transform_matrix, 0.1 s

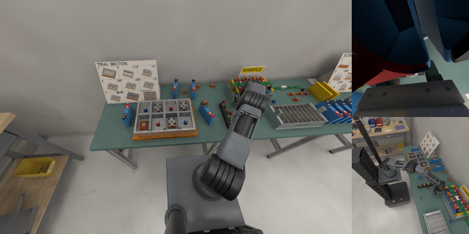R 555 -372 27, 1 -1 -100, -21 -98 1, 54. Base. Head -5 56. Camera 11 160 718, 56 -5 -83, -9 -100 0
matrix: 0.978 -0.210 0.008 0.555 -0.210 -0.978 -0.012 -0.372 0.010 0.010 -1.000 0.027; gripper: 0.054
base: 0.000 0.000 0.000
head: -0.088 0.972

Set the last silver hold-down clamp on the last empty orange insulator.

matrix: 0.978 -0.210 0.008 0.555 -0.210 -0.978 -0.011 -0.372 0.011 0.009 -1.000 0.032; gripper: 0.044
head: -0.089 0.970
